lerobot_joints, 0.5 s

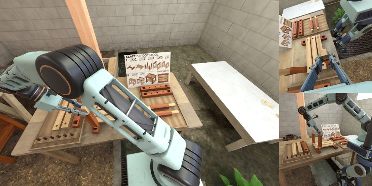R joints -53 47 14 69 -24 99 159, 330 373 980, 0 -59 -81, -100 0 0, 23. Torso joints 324. Base. Camera -2 125 1457, 65 -10 -75, -15 -99 0
{"j1.pos": -52.9, "j2.pos": 46.6, "j3.pos": 13.9, "j4.pos": 68.9, "j5.pos": -24.4, "j6.pos": 99.2, "j7.pos": 159.1, "grip.pos": 17, "t1.pos": 323.6, "forward.pos": 0.0, "left.pos": 0.0, "turn_left.pos": 0.0}

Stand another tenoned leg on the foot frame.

{"j1.pos": -54.7, "j2.pos": 51.0, "j3.pos": 13.2, "j4.pos": 63.1, "j5.pos": -24.6, "j6.pos": 101.2, "j7.pos": 159.0, "grip.pos": 0, "t1.pos": 323.7, "forward.pos": 0.0, "left.pos": 0.0, "turn_left.pos": 0.0}
